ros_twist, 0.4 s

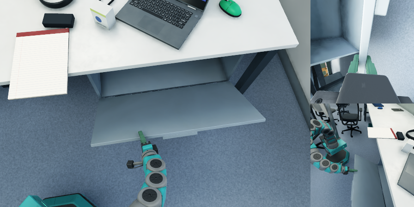R 630 -55 479, 43 67 -60, -43 -43 -79, 16. Camera 450 -267 1514, 31 23 -92, 59 -80 0

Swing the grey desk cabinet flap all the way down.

twist: {linear: {x: -0.075, y: -0.073, z: -0.158}, angular: {x: 0.31, y: -0.31, z: -0.01}}
gripper: {position: 0.000}
